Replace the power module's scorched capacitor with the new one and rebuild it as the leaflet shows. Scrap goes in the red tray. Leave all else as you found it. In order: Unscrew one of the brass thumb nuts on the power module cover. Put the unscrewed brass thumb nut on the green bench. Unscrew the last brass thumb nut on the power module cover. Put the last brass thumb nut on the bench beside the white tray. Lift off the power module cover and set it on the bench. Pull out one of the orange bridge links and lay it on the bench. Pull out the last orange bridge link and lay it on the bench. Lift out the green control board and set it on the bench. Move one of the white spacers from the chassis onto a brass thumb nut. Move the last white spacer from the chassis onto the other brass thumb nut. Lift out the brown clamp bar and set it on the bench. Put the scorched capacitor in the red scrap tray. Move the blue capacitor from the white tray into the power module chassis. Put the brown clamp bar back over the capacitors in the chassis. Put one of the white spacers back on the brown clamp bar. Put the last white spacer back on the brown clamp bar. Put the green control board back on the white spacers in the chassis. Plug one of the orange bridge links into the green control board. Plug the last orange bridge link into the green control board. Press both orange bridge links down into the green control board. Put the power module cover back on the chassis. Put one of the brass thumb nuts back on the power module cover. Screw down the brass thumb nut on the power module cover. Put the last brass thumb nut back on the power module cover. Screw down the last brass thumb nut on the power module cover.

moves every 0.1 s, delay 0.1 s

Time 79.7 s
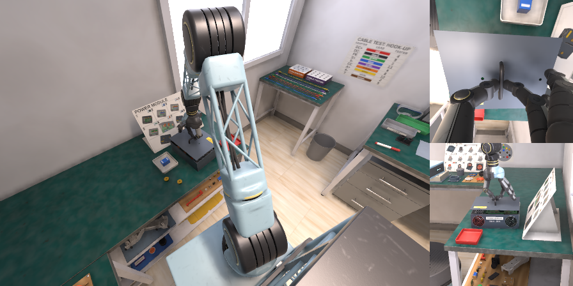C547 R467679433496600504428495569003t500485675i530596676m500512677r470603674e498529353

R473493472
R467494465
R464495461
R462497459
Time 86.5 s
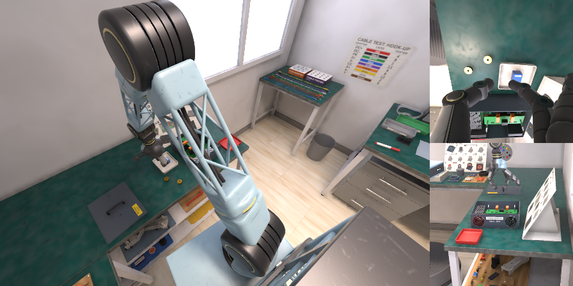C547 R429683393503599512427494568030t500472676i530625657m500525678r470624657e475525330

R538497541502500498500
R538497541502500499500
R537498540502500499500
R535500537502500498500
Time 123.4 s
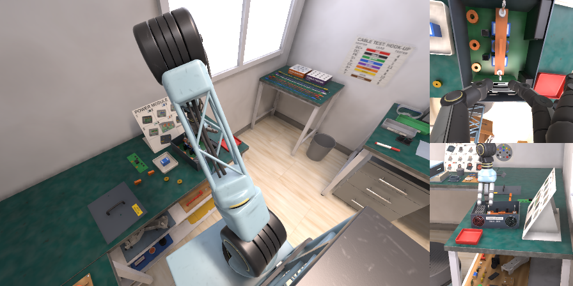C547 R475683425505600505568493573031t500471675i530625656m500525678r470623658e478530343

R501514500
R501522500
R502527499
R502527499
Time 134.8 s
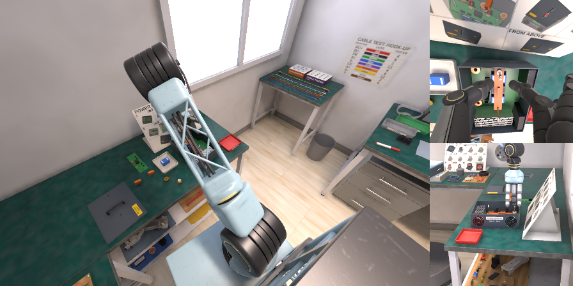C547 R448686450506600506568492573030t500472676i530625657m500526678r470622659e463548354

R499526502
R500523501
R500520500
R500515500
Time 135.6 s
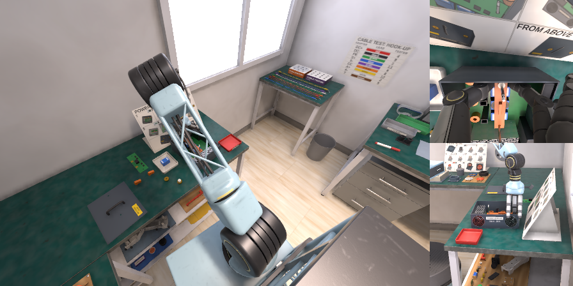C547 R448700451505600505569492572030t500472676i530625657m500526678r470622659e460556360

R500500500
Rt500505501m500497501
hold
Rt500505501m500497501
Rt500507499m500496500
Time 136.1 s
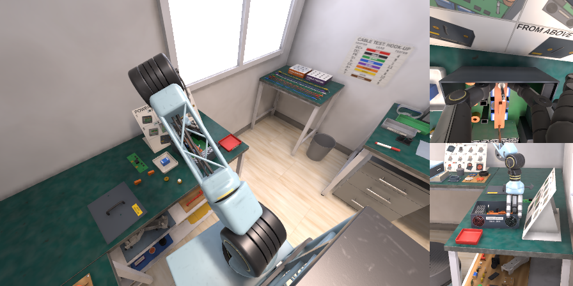C547 R448700451505600505569492572024t500476677i530625657m500524679r470622659e460556360

Rt500507499m500496500
Rt500507499m500496500
Rt500508499m500495500
Rt500508498m500495499
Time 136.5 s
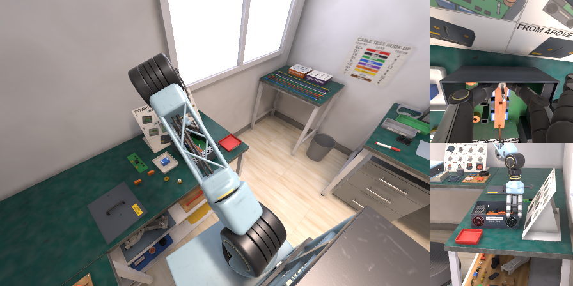C547 R448700451505600505569492572014t500482676i530625657m500520680r470622659e460556360

Rt500508498m500494499
Rm500493498
hold
Rt500505497
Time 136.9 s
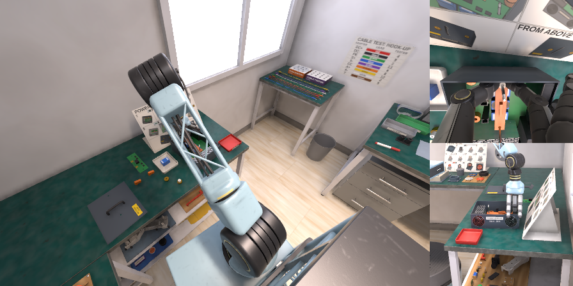C547 R447700451505600505569493572011t500484676i530625657m500519680r470622659e460556360

Rt500504497
Rt500503497m500493498
R501499500
R501498500
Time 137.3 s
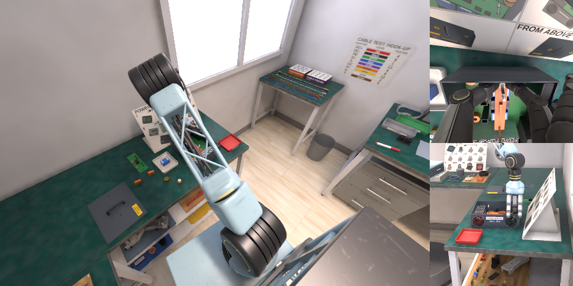C547 R448700451505600505569492572011t500483675i530625657m500518679r470622659e460556360

hold
R500498500
R501498500
R501498500
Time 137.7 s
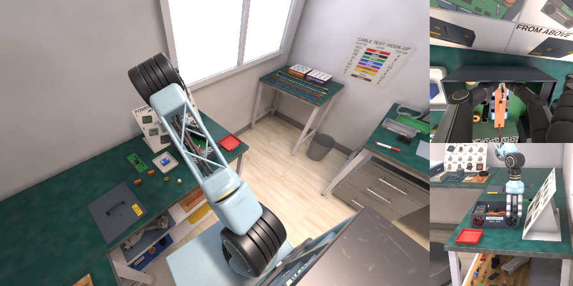C547 R448699451505600505569492572011t500483675i530625657m500517679r470622659e460556360

R501497500
R501495500
R501490500
R500487500
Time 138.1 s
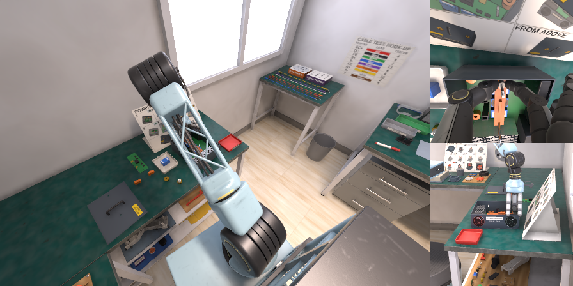C547 R448697451505600505569492572011t500482675i530625657m500517679r470622659e461554359

R500484500
R501483500
R501482500
R501483500
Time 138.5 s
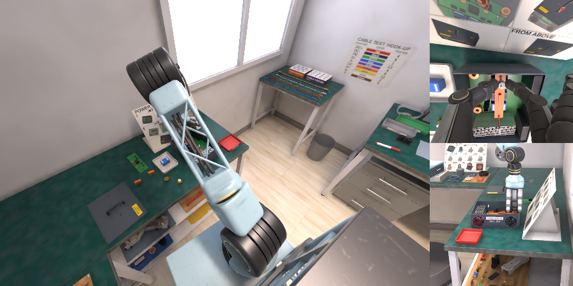C547 R448690451505600506569492572011t500483675i530625657m500517679r470622659e462551356

R501483500
R500484500
R500490500
hold
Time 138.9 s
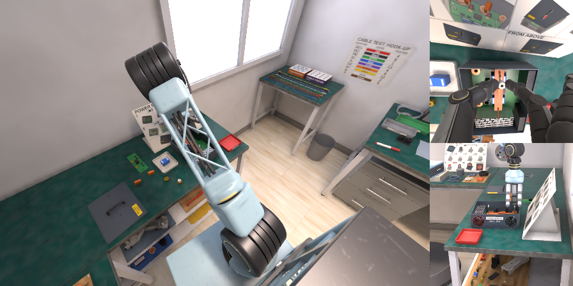C547 R448684451505600506569492572011t500483675i530625657m500517679r470622659e463548354

hold
R498499492
R495498482
R491498472
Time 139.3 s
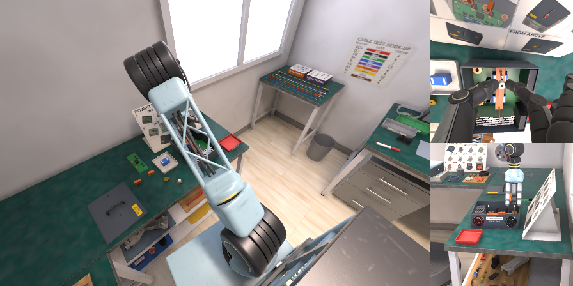C547 R447683447505600506569492572011t500483675i530625657m500517679r470622659e463546352

R490499464
R486500458
R484499453500499499500
R484502450
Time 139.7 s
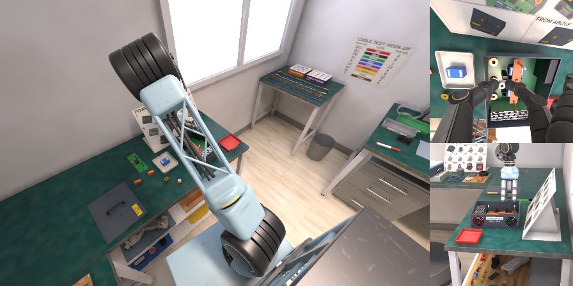C547 R442683430505600506569492572011t500483675i530625657m500517679r470622659e461539341

R487504448
R488506449
R487508450
R487512452
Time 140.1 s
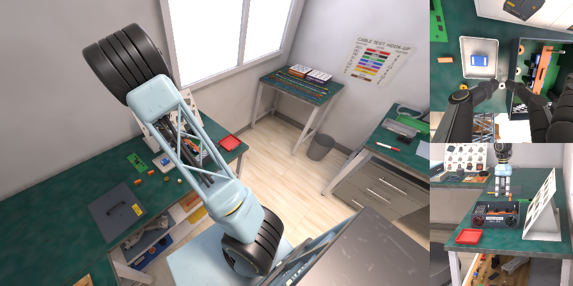C547 R437685411506600506568491573011t500483675i530625657m500517679r470622659e460534331

R487516454500500499500
R488519456
R490521458
R492520463
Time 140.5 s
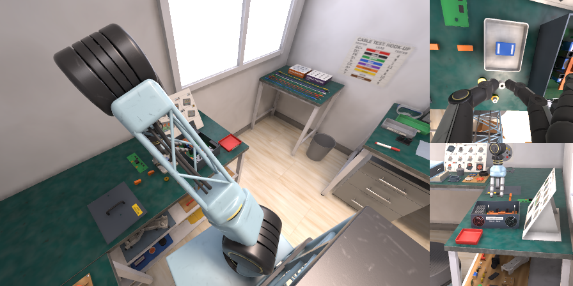C547 R431693389507600507568491572011t500483675i530625657m500517679r470622659e455533320

R492518468
R493514476
R495511484
R497506493
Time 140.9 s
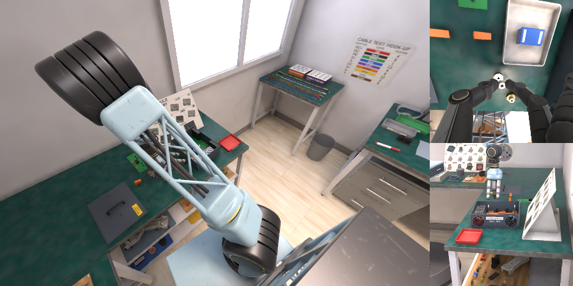C547 R428700378507600507568491572011t500483675i530625657m500517679r470622659e451534316

hold
hold
hold
R501507500
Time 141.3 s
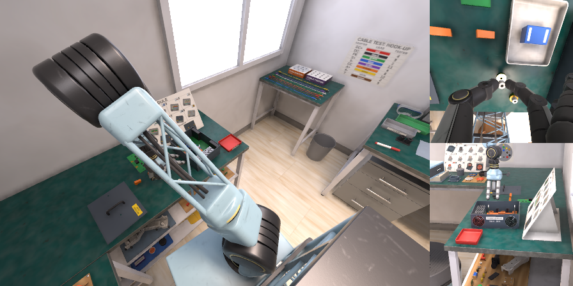C547 R428700378507600506568491572011t500483675i530625657m500517679r470622659e451535316

R501514500500500499500
R500515501
R500511501
R501506500
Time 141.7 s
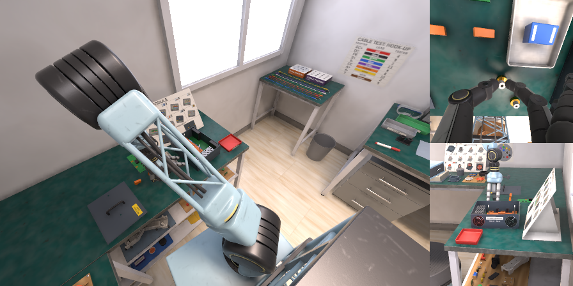C547 R428706378508599506568490572011t500483675i530625657m500517679r470622659e447538318

hold
hold
hold
Rt500500501m500496499r500501499
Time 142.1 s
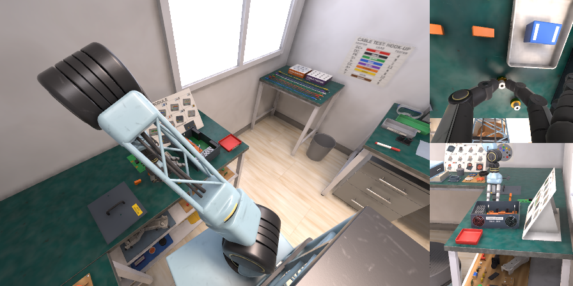C547 R428707378508600506568490572011t500483675i530625657m500517679r470622659e447539319

Rm500499499
Rt500500499m500501500r500501500
Rt500500499r500501499
Rm500501500
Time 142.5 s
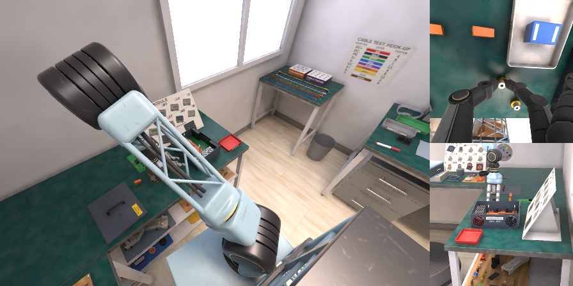C547 R428707378508600506568490572013t500482675i530625657m500518679r470621660e447539319

Rt500499500m500501500
Rt500497500m500503500r500500501
Rt500493500m500507499r500501499
Rt500491501m500507499r500501499
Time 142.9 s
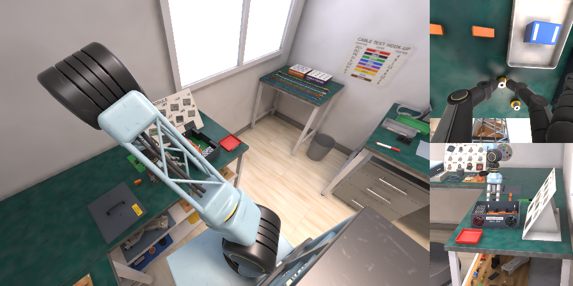C547 R428706378508600506568490572019t500479675i530625657m500521679r470623659e447539319

Rm500505499r500502498
hold
R500499500t500498500r500504496
R500494501r500504496
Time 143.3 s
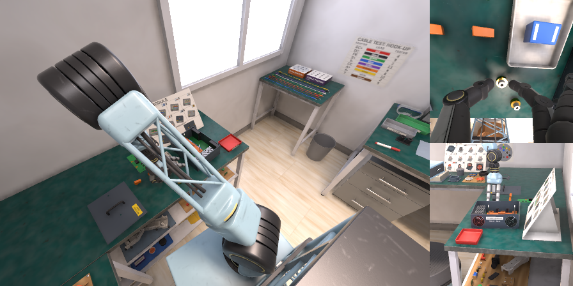C547 R428706378508600506568490572030t500472676i530625657m500526678r470622660e447539319

R500488501r500504496
R501486502
R502488503500500501500
R501493503
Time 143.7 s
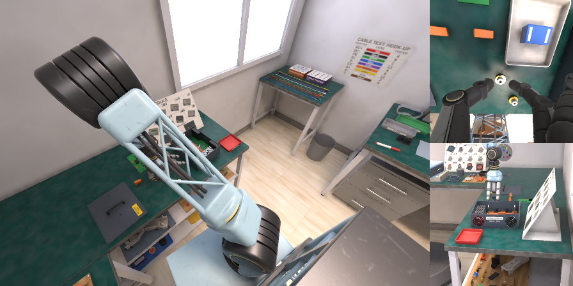C547 R429701379507600507568490573031t500472676i530625657m500526678r470621660e450535317

R501497502
hold
hold
Rt500498501i500499501m500501500r500504496
Rt500485505i500492506m500514504r500497502
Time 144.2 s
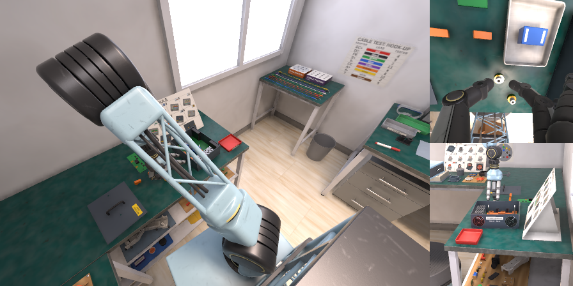C547 R429701379507600506568491573031t500472676i530625657m500526678r470621660e451535317

Rt500462507i500481514m500537505r500488509
Rt500448502i500472518m500549502r500477514
Rt500452497i500474515m500545497r500482511
Ri500482509m500531495r500490505
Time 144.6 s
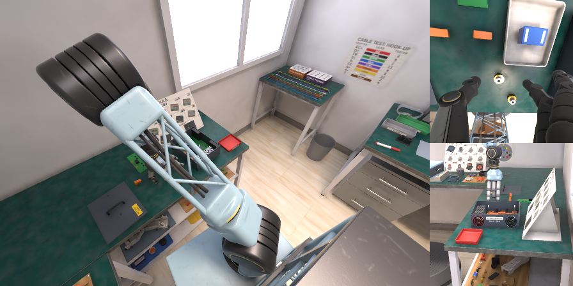C547 R429701379507600506568491573123t500427681i530599674m500573683r470596677e451535317

Rt500480494m500517495r500500499
Rr500504497
Rt500494498
R501499501t500500499i500497500m500499500r500498498
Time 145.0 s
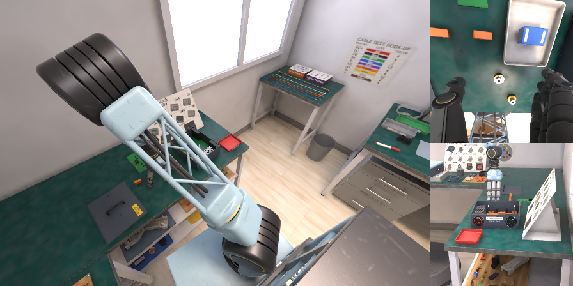C547 R429701379507600506568491573152t500408676i530591678m500590678r470590680e451535317

R503496505t500505500i500493500m500494500r500494498
R505492510t500509500i500491500m500491500r500491498
R507488513t500510500i500490500m500490500r500493498
R508486514t500510499i500490500m500490500r500493499
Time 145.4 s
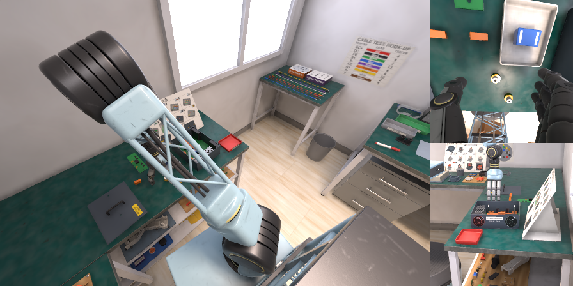C547 R431698383507600506568491573140t500417677i530581678m500580678r470581679e453534318

R510484516499500501500t500508499i500490500m500490500r500491499
R512483520t500507500i500489500m500489500r500490500
R514483523t500506500i500489500m500489500r500490500
R515484524t500507500i500489500m500489500r500489500
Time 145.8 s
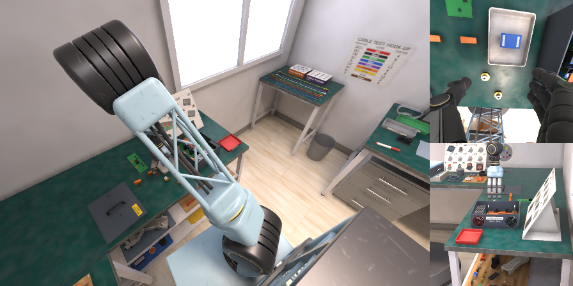C547 R435691391506600505568492573118t500426676i530567678m500567678r470569678e459531321

R514485526t500507500i500489500m500489500r500489500
R514486528499501501500t500508500i500489500m500489500r500489500
R514488527t500508500i500488500m500488500r500489500
R515490528t500509500i500488500m500488500r500489500
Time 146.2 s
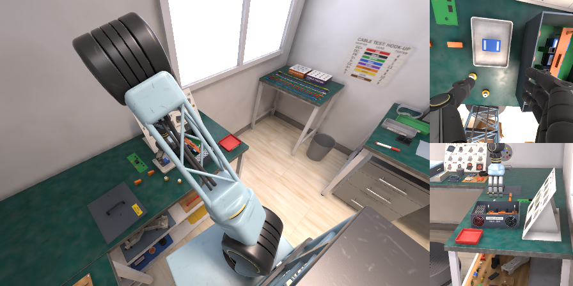C547 R441685402505600504569494572097t500434677i530554678m500554678r470556678e464529326

R517492528t500510500i500488500m500488500r500489500
R518494530t500510499i500489500m500489500r500488500
R518495529499500501500t500510499i500489500m500489500r500488500
R516496528t500510500i500488500m500488500r500488500
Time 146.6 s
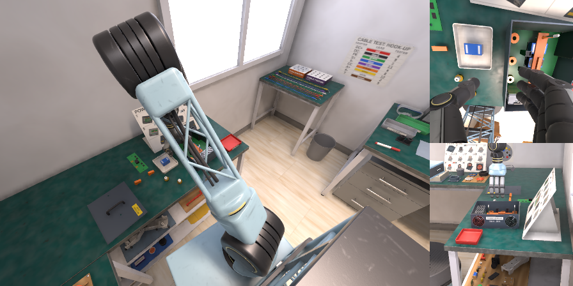C547 R448682413505600504569494572076t500443676i530542678m500542678r470544678e466530331

R515497529t500510500i500488500m500488500r500488500
R515499528t500511500i500488500m500488500r500488500
R516501528500500501500t500512500i500488500m500488500r500488500
R515502525t500512500i500489500m500489500r500488500
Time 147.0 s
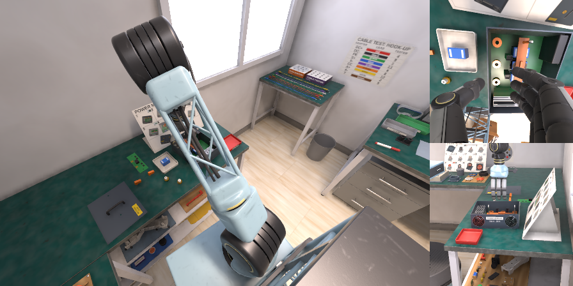C547 R455681427503600503569496572047t500456676i530526678m500526678r470528678e470534341

R513502522t500512500i500494500m500494500r500494500
R511503519t500512500i500496500m500496500r500494500
R510504517500500500500t500512500
R509503514t500513500
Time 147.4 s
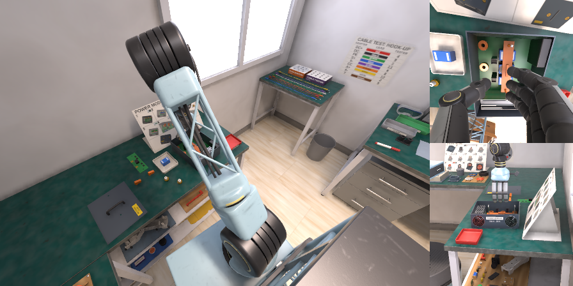C547 R459682435503600503569496572029t500468676i530520678m500520678r470521679e471536346

R507504510500500501500t500502499i500498499m500498499r500497499
R504503507t500501500i500499500m500499500r500499500
R502502504t500502500
Rt500502500
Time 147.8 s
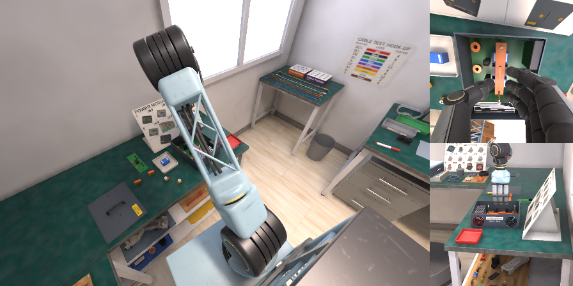C547 R462684439502600502569497573021t500474676i530518678m500518678r470518678e473539351

Rt500506498i500497499m500497499r500497499
Rt500502500i500500499m500500499r500500499
R501503500t500501500e495502500
R502511500t500504499i500499499m500499499r500499499e494506504
R501519500t500508497i500496499m500496499r500496499e495510508
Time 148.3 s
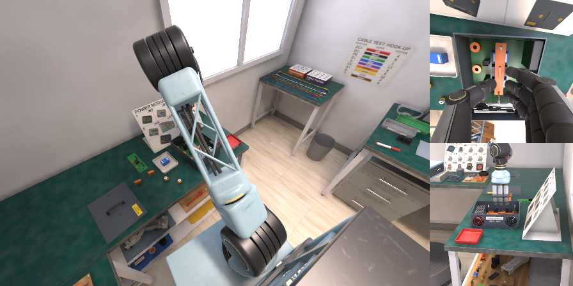C547 R462685439502600503569497573017t500478675i530518677m500518677r470518677e471540351

R501524501t500509497i500495499m500495499r500495499e495512511
R500524500e495513511
R500522500t500496502i500504501m500504501r500504501e496511510
R500519500t500494503i500505502e497510509
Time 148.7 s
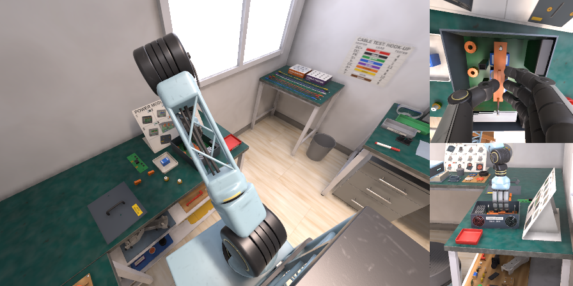C547 R462695439502600502569497573004t500485673i530513676m500513676r470513676e469545356

R500513500e499507507
R501509500m500502501r500502501e499504504
Re500502502
hold
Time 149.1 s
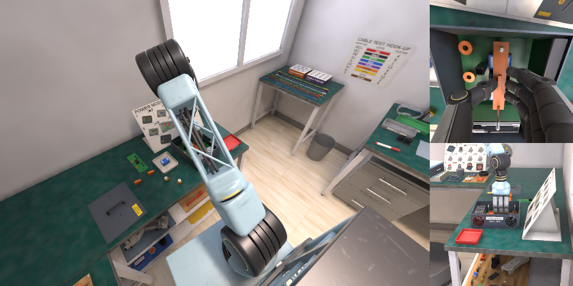C547 R462700439502600503569497573015t500480675i530518678m500518678r470518678e469547358

R500501500500500499500
hold
Rt500499501
Rt500501501i500497500m500497500r500497500
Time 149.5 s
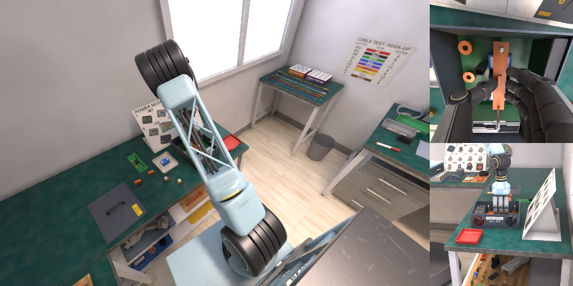C547 R462700439503600502569496573015t500480675i530518678m500518678r470519678e468547358

Rt500504501i500495500m500495500r500495500
Ri500495500m500495500r500495500
R501502500t500499500i500494500m500495500r500495500
Ri500494500m500495500r500495500
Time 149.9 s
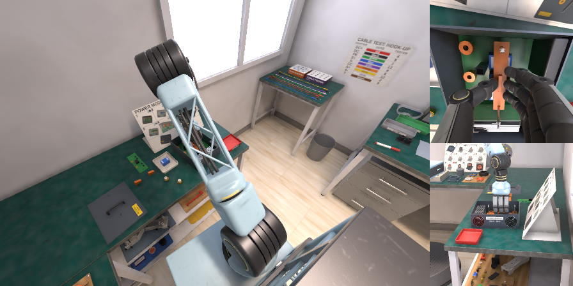C547 R462700439503600502569497573009t500482676i530514679m500514678r470514678e468547358

Rt500502500i500499500m500499500r500499500
Rt500510497i500496498m500497498r500497498
Rt500519493i500492496m500493496r500493496
Rt500525488i500487494m500488494r500488494
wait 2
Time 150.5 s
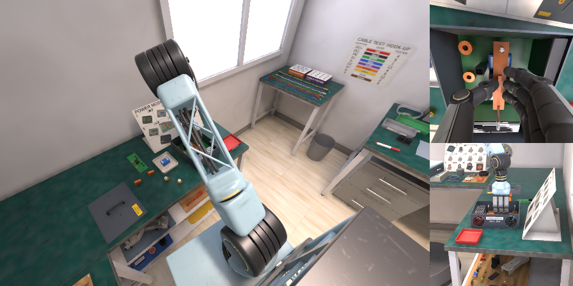C547 R462700439503600503569496573007t500483676i530513679m500513678r470513678e468547358

hold
R501495500
R501488501
R501481501
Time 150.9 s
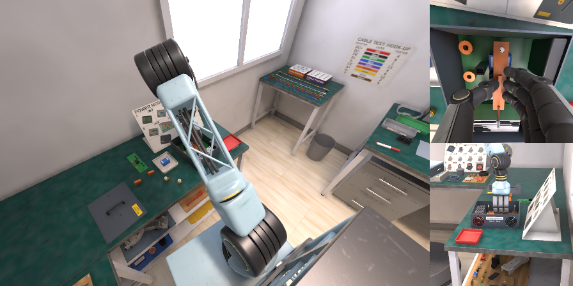C547 R462698439503600502569496573007t500483675i530513679m500513678r470513678e469546356

R501477501
R501476501
R501477501
R501478501
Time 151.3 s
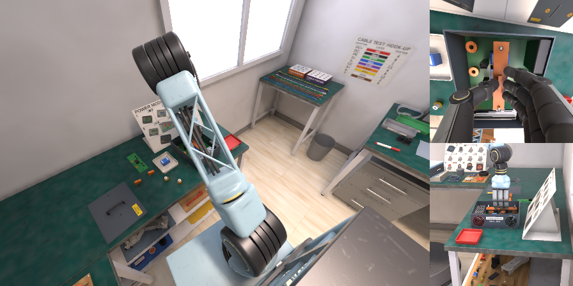C547 R462689439503600503569496573007t500483675i530513679m500513678r470513678e470542353

R501479501
R501486501
hold
hold
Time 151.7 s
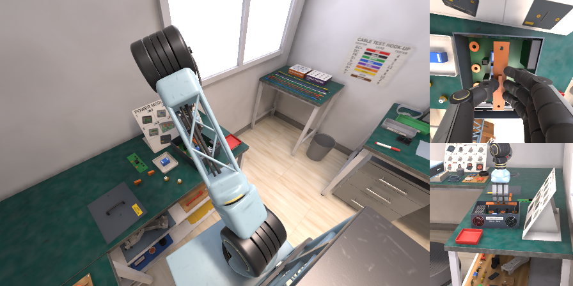C547 R463683439503600503569496573007t500483675i530513679m500514678r470514678e471539350

hold
R495496491
R490494481
R483493470
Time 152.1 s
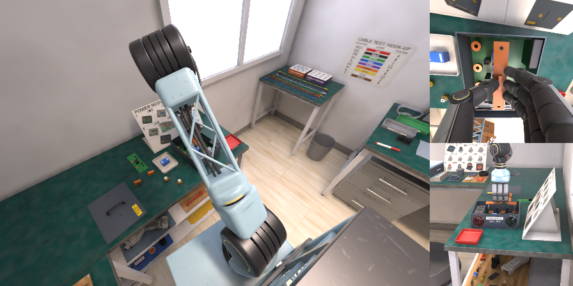C547 R460682435503600503569496572007t500483675i530513679m500514678r470514678e471537347

R479495463
R475498457
R474500453
R474501453500500500500
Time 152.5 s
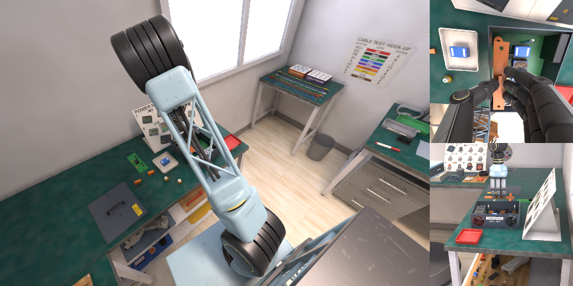C547 R451681418503600503569496572007t500483675i530513679m500514678r470514678e468531335

R474501454
R474502453
R473504453
R474506453500500501500
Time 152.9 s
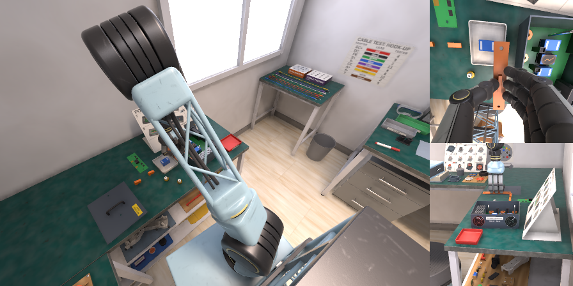C547 R441681400503600503569496572007t500483675i530513679m500514678r470514678e466527325

R475507453
R476509454
R475513455
R476519458
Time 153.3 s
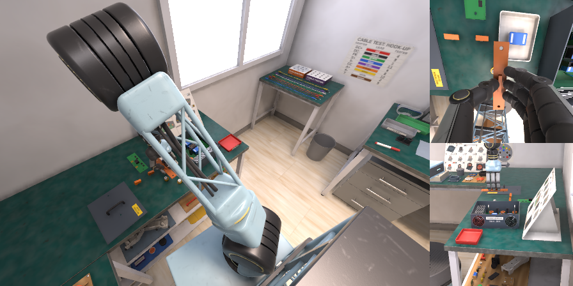C547 R430685380502600504569496572007t500483675i530513679m500514678r470514678e463525315

R478524460
R483530466
R488535473
R492534484
